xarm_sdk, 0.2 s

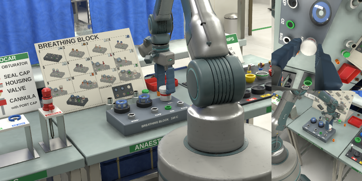R 560 -72 91, 0 1 -100, 98 18 0, 46. Base. Camera -941 558 673, 89 -31 -34, -35 -93 -6
arm.set_servo_cartesian([560.1, -72.0, 91.0, 179.9, -0.8, 100.3])
arm.set_gripper_position(439)
base.move(0.0, 0.0, 0.0)

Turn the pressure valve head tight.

arm.set_servo_cartesian([557.9, -83.6, 91.7, 180.2, -0.1, 70.8])
arm.set_gripper_position(394)
base.move(-0.1, 0.0, 0.0)
